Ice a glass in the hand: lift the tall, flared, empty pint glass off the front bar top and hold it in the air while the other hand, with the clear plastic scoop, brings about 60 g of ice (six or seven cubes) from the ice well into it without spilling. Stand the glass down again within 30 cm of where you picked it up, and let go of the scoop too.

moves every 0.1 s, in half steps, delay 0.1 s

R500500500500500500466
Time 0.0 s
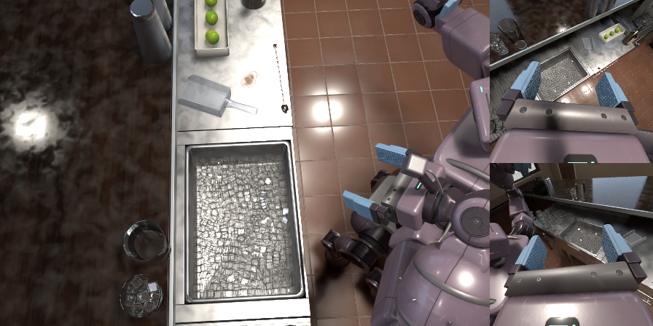C570 R592673408430511430430504571094e639748469 L543656302430551550560505580094e558691217

R488508499500502496500 L500496502502496500500
R472522496501506490500 L498492506508488499500
R452536495503512482500 L493486510514478497500
R436548494504516476500 L491480513518472497500
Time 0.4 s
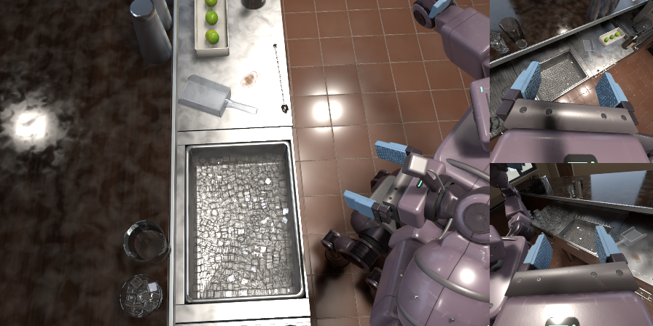C570 R588676408428515432432507573066e639748469 L543655302427550548555501583094e557689217

R434550493504516476500 L489480513520470497500
R442546494504514478500 L489484511518472497500e460472533
R450540495503512480500 L489486509516472497500e453474539
R450540497503512482500 L487486509516472499500e486470523
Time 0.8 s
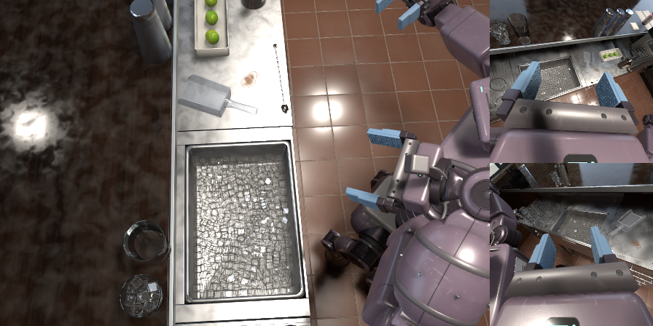C570 R575686406425529440442516580060e638746469 L541651305419546538537488592094e552683223

R442546496503514480500 L481488511518468499500e553460494
R434552493504516476500 L477490510520462499500e587448482
R428560491506520474500 L471496510520458501500e583442494
R416572494506522472500 L453506511520452501500e551444514
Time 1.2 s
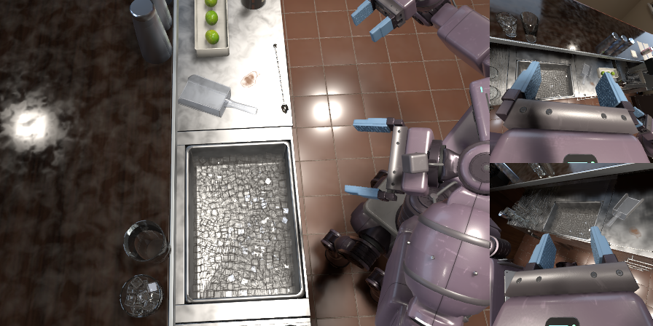C570 R563696405425542449454522586060e635744468 L536648307412542522512475596094e558675224

R408580494506524470500 L437522508520446503500e528448526
R406582494506524470500 L420542502516444505500
R410580494506526472500 L408560496508446507500
R412580494508526474500 L403576489499452508500
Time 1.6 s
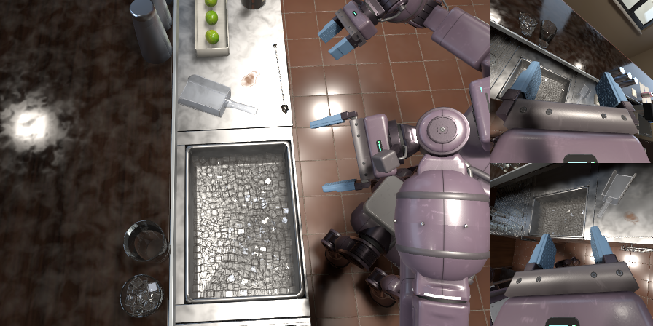C570 R544712404428559463474526593060e627742464 L522655308408539492476464590094e566663228

R412582496508526474500 L399586487491460507500
R412584498508526476500 L399592485485468507500
R414584498509526481500 L401594481483476507500
R418586498511526483500 L405596479479480507500e461486541
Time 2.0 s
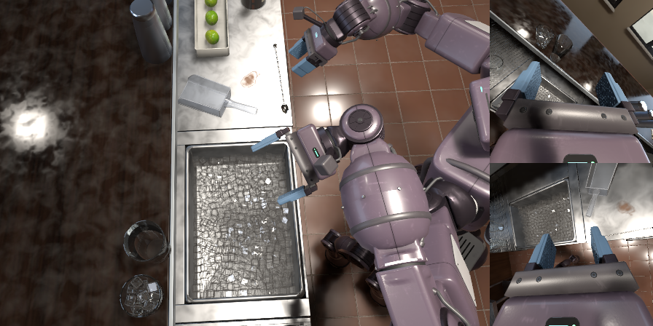C570 R526729403435573479496524597060e616741457 L501673305412532464454468583094e562657236

R420586499511526485500 L407596480478484504500e457488547
R424588503511524489500 L411596480476488504500
R427586505513522493500 L415594480476490504500
R438578504512520497500 L421586479478492502500
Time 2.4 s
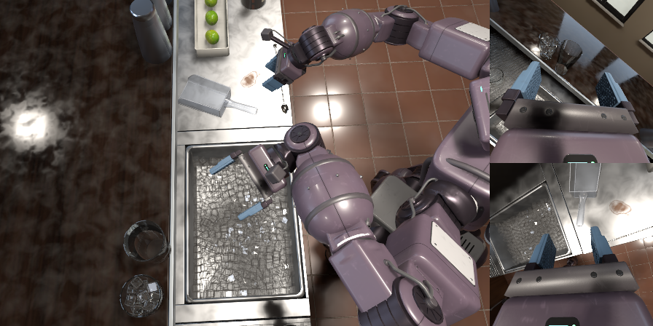C570 R509748403441581496515516598060e607742447 L482693301416521450446479582094e552656245

R446568502512520499500 L429578483478494502500
R452564505512518501500 L437572486478496502500
R455564507512516505500 L439570484480496501500e453518543
R459564507512514505500 L441568484480498501500
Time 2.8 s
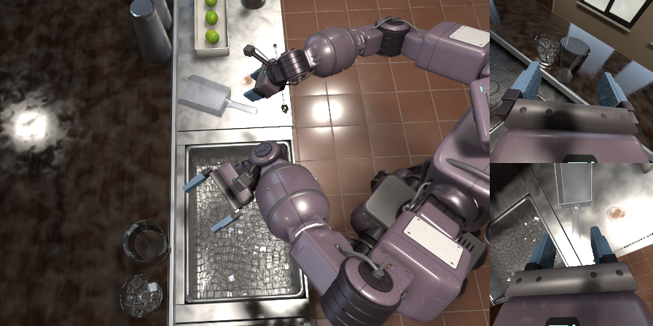C570 R498762404442581511528507596060e600743438 L468709297418511443443491581094e539661253

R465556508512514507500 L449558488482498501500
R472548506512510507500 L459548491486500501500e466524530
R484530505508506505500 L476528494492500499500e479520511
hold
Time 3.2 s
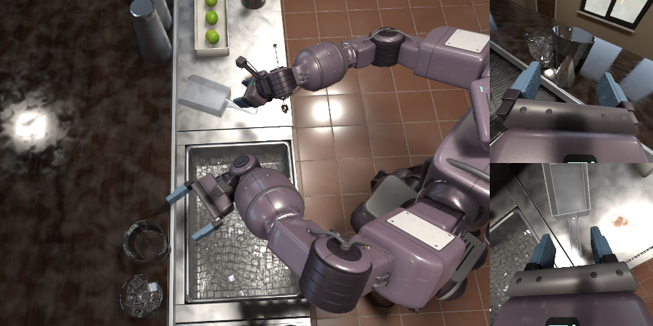C570 R491774406441577523537500593060e597746431 L457721294419503441441500581094e530666262

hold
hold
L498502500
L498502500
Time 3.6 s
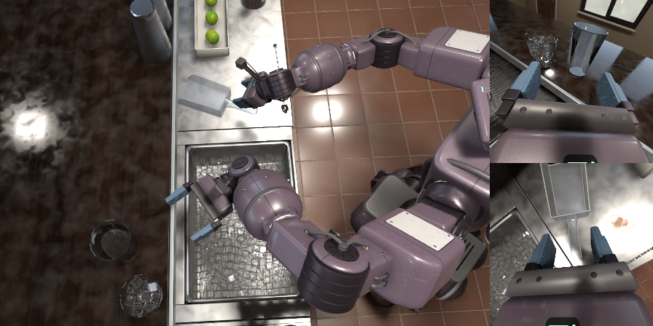C570 R491774406441577524537500593060e597746431 L458721294419504441441500581094e530666262

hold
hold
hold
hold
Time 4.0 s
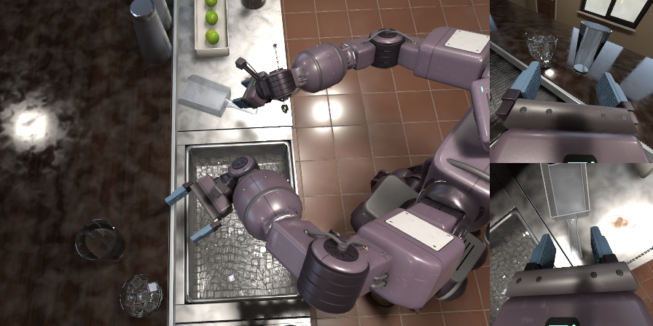C570 R491774406441577524537500593060e597746431 L458721294419504441441500581094e530666262

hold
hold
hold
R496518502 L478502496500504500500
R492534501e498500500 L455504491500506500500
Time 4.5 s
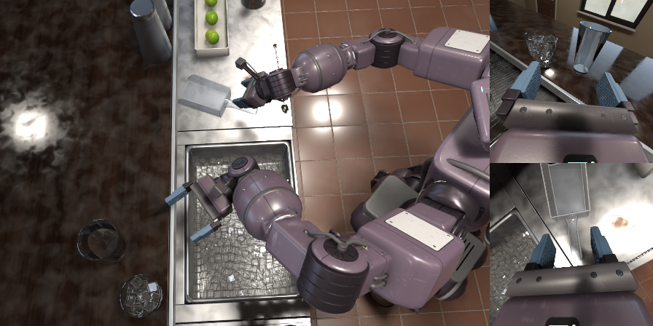C570 R491774406440577524537500593060e597747430 L457721294419504442442500581094e530666262

R490546501e498502498 L435506487500508500500
R490542505502500502500 L427506487500512500500
R492544503500498502500 L427504487500512500500
R492544501 L429504485500512500500
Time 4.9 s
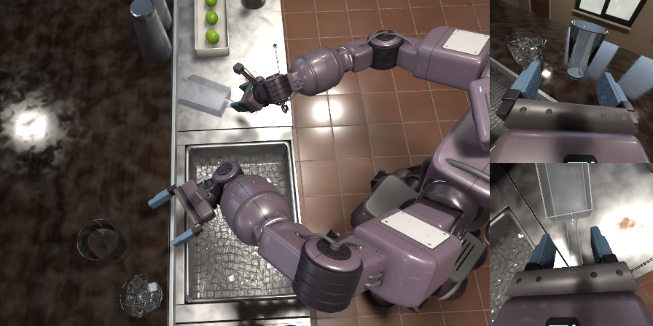C570 R489782406440577524537500593060e596748430 L445722292416504446446500584094e528668262

R490544501 L431506487500510500500
R490544503 L437508484500508500500
R492542503 L445506480
R494540504e497504486 L451506477
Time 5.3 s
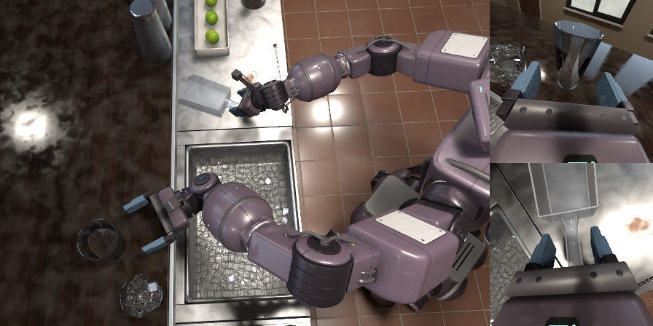C570 R487793407440576523536500593060e596752425 L430723289412504452452500588094e525672265

R496524500 L453508477
L453508477
R500502500 L455508477
L459506479
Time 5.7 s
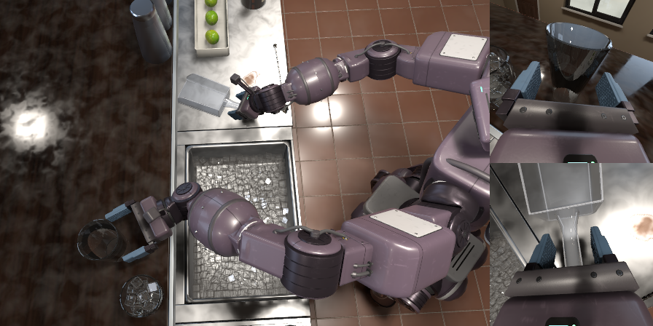C570 R486797407440576523536500593060e596752424 L421724284412504452452500588094e523674268

L475504486500502500500
hold
L500498500
hold
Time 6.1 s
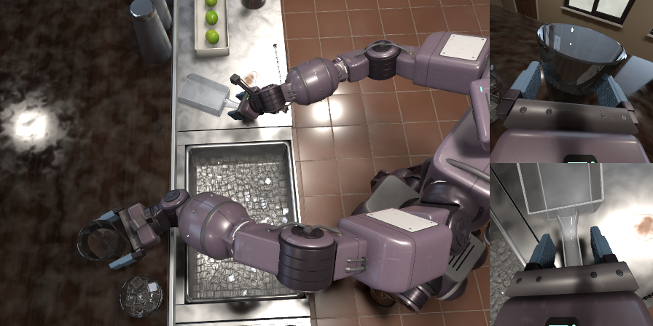C570 R486797407440576523536500593060e596752424 L415725281412504453453500588094e521676270

R500500500500498500460 L500500500500500500460
R500500500500498500460 L500500500500500500460
R500500500500500500460 L500500500500500500460
R500500500500500500460 L500500500500500500460
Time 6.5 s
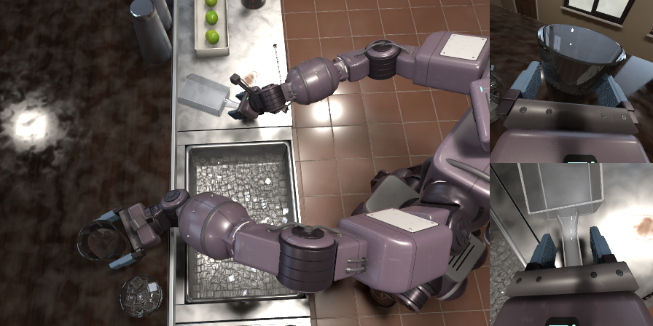C570 R486797407440576523536500593044e596752424 L415725281412504453453500588085e521676270

R500500500500500500464 L500500500500500500460
L500500500500500500490
L500500500502500500490
L500500500502500500490
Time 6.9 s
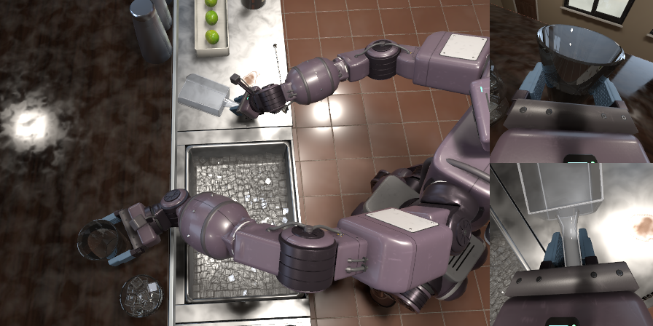C570 R486797407440576523536500593027e596752424 L415725281412504453453500588080e521676270

hold
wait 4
R500484500 L500484500
R500468500 L500468500
R500450500 L502450500
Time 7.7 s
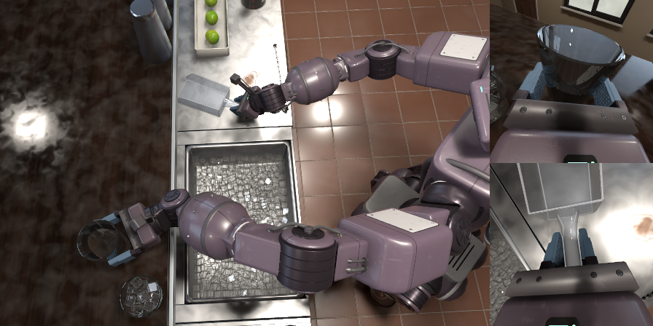C570 R486796407440577523536500593026e596752425 L415725281412504453453500588080e521676269

R502448498 L504446498
R500452498 L500450498498500502500e513484491
R500462500 L500460500
R500476500 L500474502
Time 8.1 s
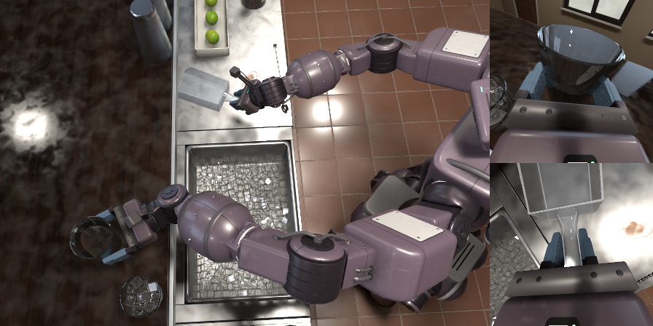C570 R486786407440577523536500593026e595747427 L415715281412504453453500588080e524673266

R500488500502500502500
hold
hold
hold
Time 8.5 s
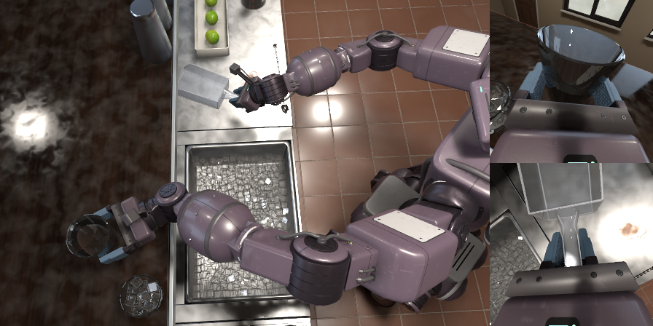C570 R486783407440576523536500593026e595746428 L415711281412503453453500588080e525672265

hold
L502498500
L502498500
hold
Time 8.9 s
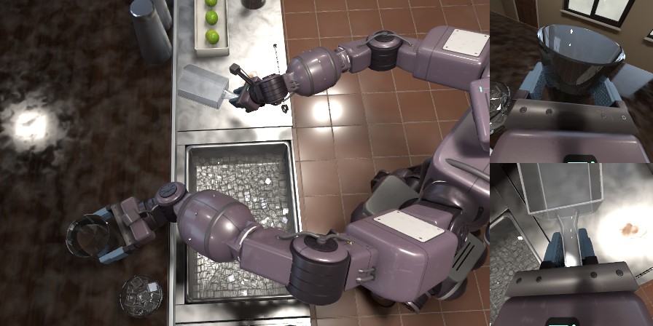C570 R486783407440576523536500593026e595746428 L415711281412503453453500588080e525672265

hold
hold
R511492489504492498500 L498486506500508496500
R524484478508484495500 L493472512499518492500
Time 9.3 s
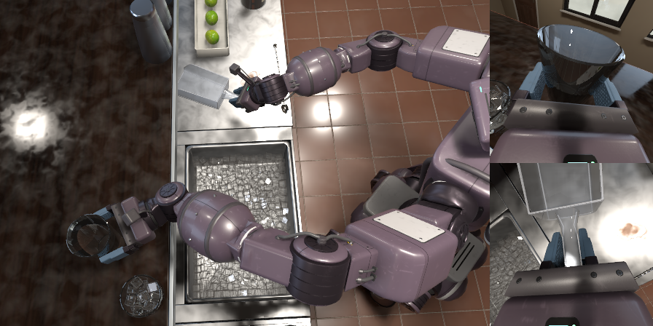C570 R486783407440576523535500594026e595746428 L415711281411504454454500589080e525672265

R534474466513476493500 L491458515499526488500
R541472461517468489500 L493454520499532486500
R543474455519464487500 L494454524497538484500e525498452
R543476455517462485500 L498458526495540486500e525496458
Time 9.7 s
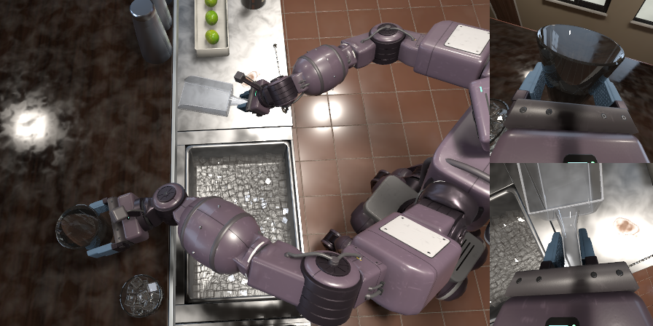C570 R495778398441578518512486598026e597742434 L413702286404514476476505597080e530671255

R539476455517460485500 L506462526495540488500e526490466
R537480458515458485500 L514468529495540488500e528480478
R535488460515458485500 L520478529495542488500e531472488
R531490464515458485500 L526482534493542489500e532466496
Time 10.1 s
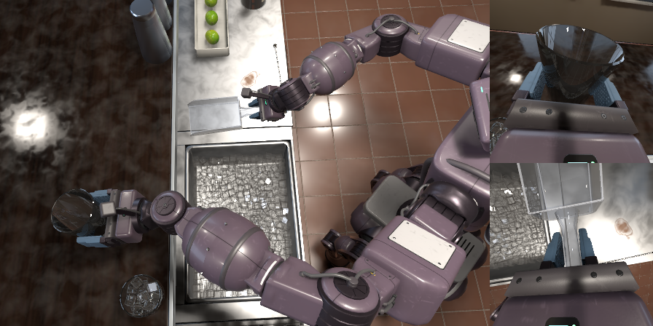C570 R502774390445583511484477596026e597738436 L415697291402522501503509600080e534669250

R526492466513460483500 L534488532492540493500e532466498
R524494466513460483500 L542494533492540495500e532470496
R524498466511460483500 L550506533492542495500e529484484
R520502469511458483500 L556514538492542495500e526496474
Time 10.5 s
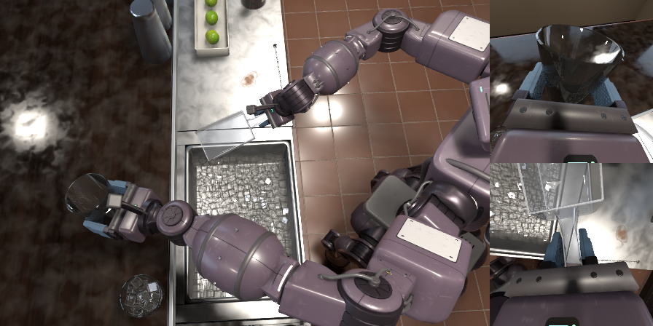C570 R508773382454589503450472582026e596733436 L424696299409528532537514592080e542662248

R516502473511458481500 L562520538490542499500
R516506473509460481500 L569524539490542501500
R516510475509460481500 L577536539490542503500
R513512479509460481500 L581544542492540505500
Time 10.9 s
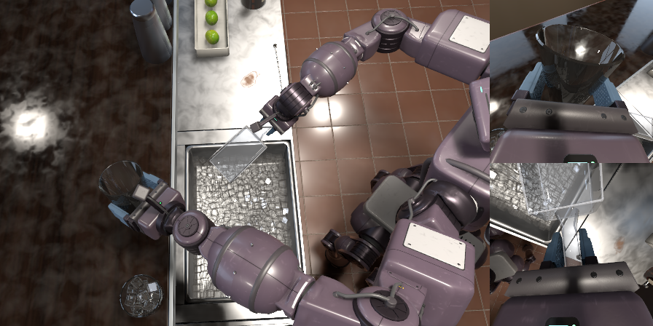C570 R511774377466594498427475564026e594731434 L436700306421531553559519578080e546663242

R509514479509460481500 L587550542491540507500
R507514480507462480500 L589554540491540509500e517532459
R507518482507464480500 L593558541491538509500e516528467
R505524484507466482500 L596562539491536511500e512530469
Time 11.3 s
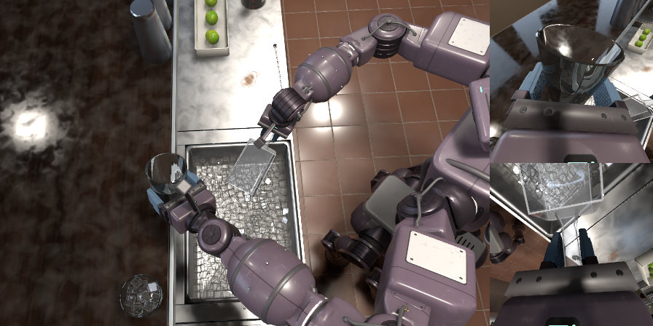C570 R513777373481598496409484538026e591729428 L455710314437530571578527557080e550670232

R501546482505474486500 L596566539493534512500e510536469
R497562482501486492500 L592564534493532512500e506538472
R497566482498496498500 L578558531493526510500e503532480
R495554484496498502500 L560544526495520508500e501524488
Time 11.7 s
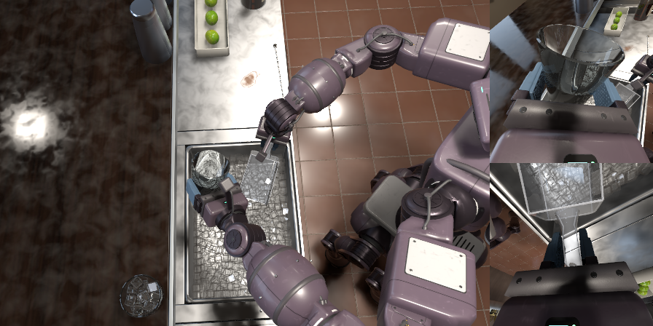C570 R513787368490599494403491523027e589733421 L474723321453529583586536536080e552677226

R496546478496500502500 L537526515498512504500e500512494
R494538474492500503500 Le500504498
R494538474492500503500 L502500498
R492538471490498501500
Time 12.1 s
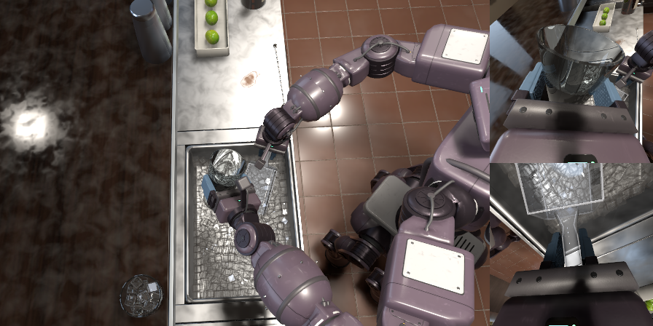C570 R512796364487598488403490524027e589739419 L480728324458529586587539529080e552681224

R492540469490500501500
R492538469490500503500
R494538472490500503500 L500498500
R494540472490500503500
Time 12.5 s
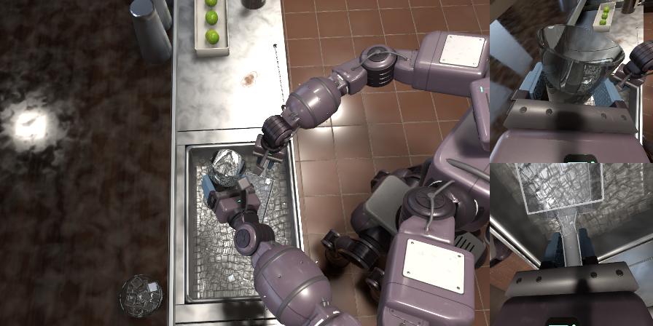C570 R510804358485596477404490524027e590747414 L480728324458530586587539529080e552681224

R492540469490500503500
R492534469490498503500
R494532474490498503500
R496532472488498501500
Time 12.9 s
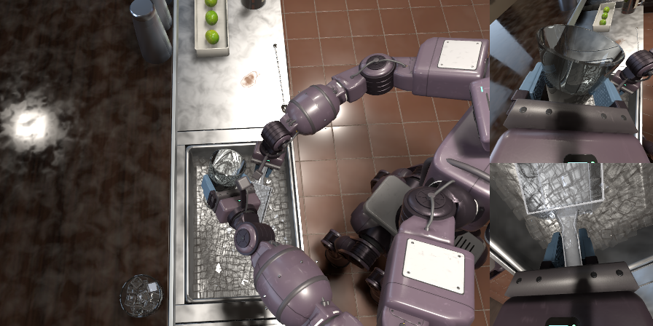C570 R508809353482594470404489526027e590751411 L480728324458530586587539529080e552681224

R498526476492498501500
R501516484
hold
hold
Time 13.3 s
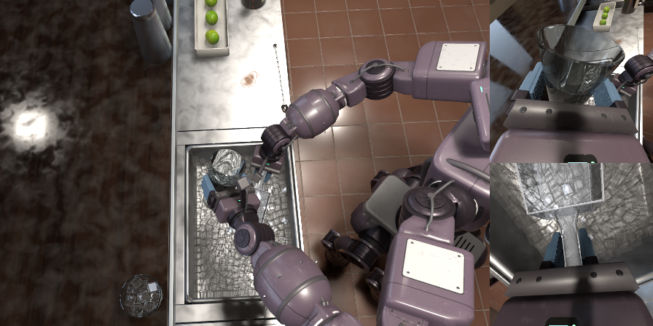C570 R508812350480591465404489526027e591754409 L480728324458530586587539529080e552681224

hold
hold
L498500498
hold
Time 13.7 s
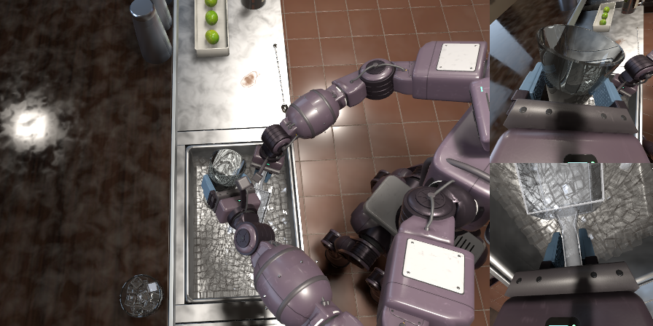C570 R508812350480591465404489526027e591754409 L480728324458530586587539529080e552681224

L498500498
hold
hold
hold
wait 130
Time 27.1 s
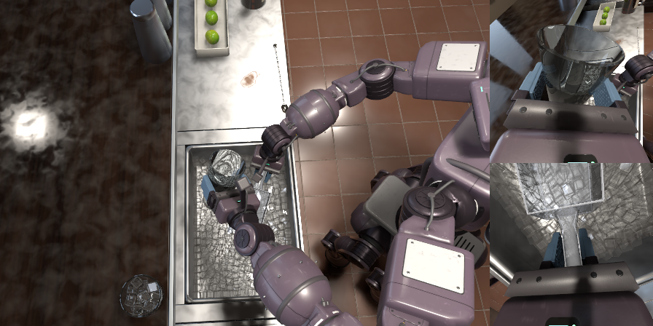C570 R508812350480591465404489526027e591754409 L480728324458529586587539529080e552681224

hold
hold
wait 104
R502506498
R504502504496498500500
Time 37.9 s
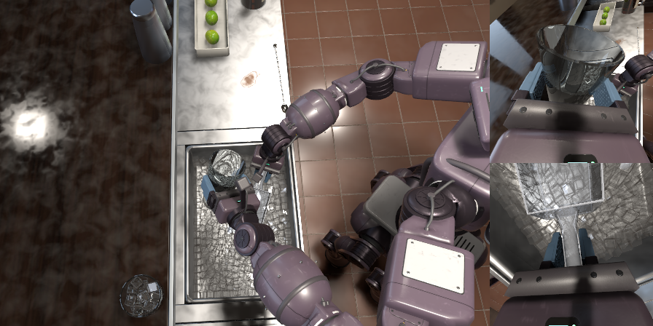C570 R508812350480592465404489526027e591754409 L480728324458529586587539529080e552681224

R505496510492498499500
R505494510488498501500
R504490506486498503500
R500488500482500505500
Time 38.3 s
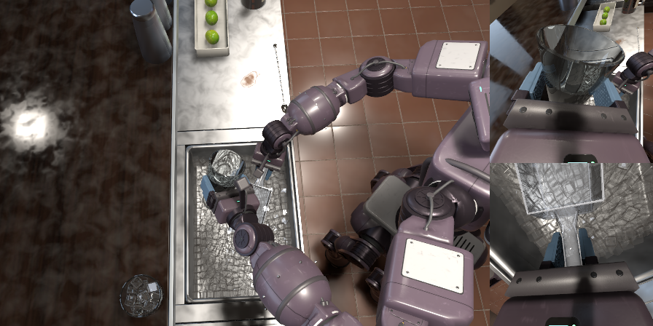C570 R509811352480589459404490526027e593756413 L480728324458529586587539529080e552681224

R498486496479500507500
R500482494478500504500
R500474496476500502500
R502454502468500500500
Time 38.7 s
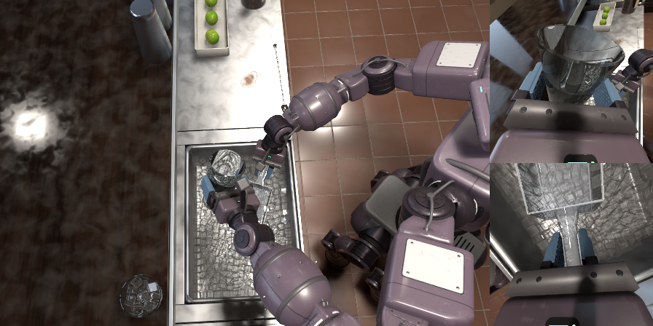C570 R508808352477583449404491528027e595758415 L480728324458529586587539529080e552681224

R505444510462500499500
R510444529458500501500
R513456541456500505500
R513466545458500505500
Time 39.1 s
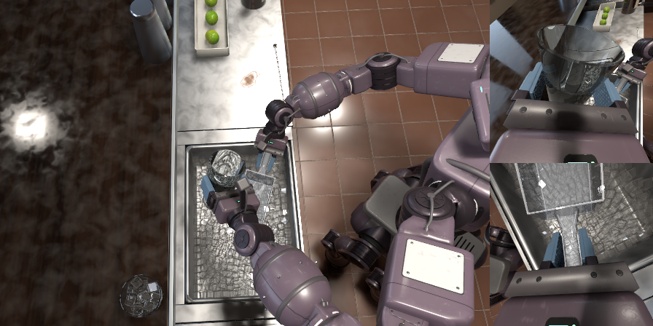C570 R510797356477566428404498529027e599762421 L480728324458529586587539529080e552681224

R513472541464500506500
R510476533472500504500
R508482525478500502500
R503490512488500501500
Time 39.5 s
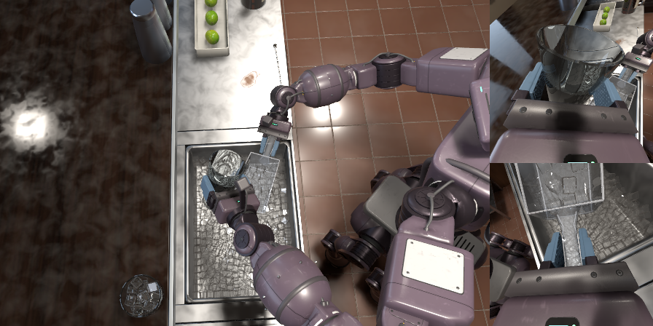C570 R512791364475545415404501529027e607770426 L480728324458529586587539529080e552681224

hold
hold
hold
R502500500
